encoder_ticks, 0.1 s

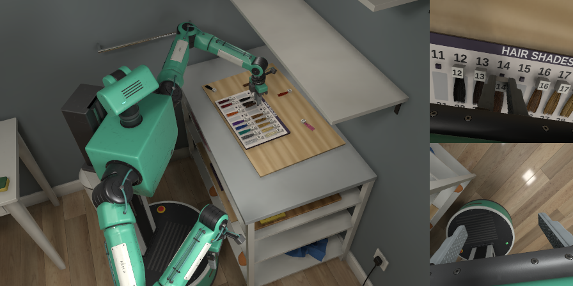R joints 47 51 -42 132 77 -116 67, 425 -253 104, 1 -1 -100, -1 -100 1, 110. L joints 52 101 -68 109 92 -74 48, 384 610 54, -1 -1 -100, 63 -78 0, 17. Torso joints 547. Base. Camera 689 -875 1389, -24 64 -73, 96 28 -7
2578,2631,1575,3550,2921,733,2810,110,2645,3194,1275,3285,3093,1204,2591,17,547,0,0,2048

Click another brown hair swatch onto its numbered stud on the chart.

2578,2631,1575,3550,2921,733,2809,110,2644,3192,1274,3282,3093,1206,2592,0,547,0,0,2048
